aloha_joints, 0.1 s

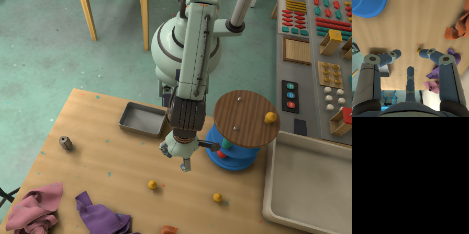R joints 14 30 88 2 55 35, 521 -128 213, -1 1 -100, 64 -77 -1, 46, tips 0 -31 146, 27 15 146, -26 16 147. Torso joints 291. Base. Camera 828 -226 962, -51 12 -85, 13 99 6
[0.241, 0.529, 1.544, 0.040, 0.962, 0.610, 0.32, 0.000, -0.031, 0.146, 0.027, 0.015, 0.146, -0.026, 0.016, 0.147, 0.291, 0.000, 0.000, 0.000]

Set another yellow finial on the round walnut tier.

[0.299, 0.619, 1.489, 0.051, 0.921, 0.369, 0.33, 0.000, -0.031, 0.146, 0.027, 0.015, 0.147, -0.026, 0.016, 0.147, 0.291, 0.000, 0.000, 0.000]
